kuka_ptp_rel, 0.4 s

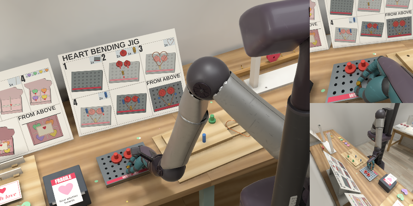R joints -54 55 5 109 42 -43 38, 406 448 40, 17 65 -75, 97 -25 0, 2, tips 15 35 125, 16 60 125, 6 44 73, -10 40 65, -21 39 58. Torso joints 663. Camera -531 434 1197, 72 -7 -69, -17 -98 -8

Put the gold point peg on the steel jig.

PTP_REL {A1 0.55, A2 -4.16, A3 -0.78, A4 2.38, A5 0.39, A6 2.62, A7 -2.58}
GRIP(14.9)
SET_thumb({thumb_x -1.3, thumb_y -12.8, thumb_z 0.2})
SET_index({index_x -1.0, index_y 12.5, index_z 0.3})
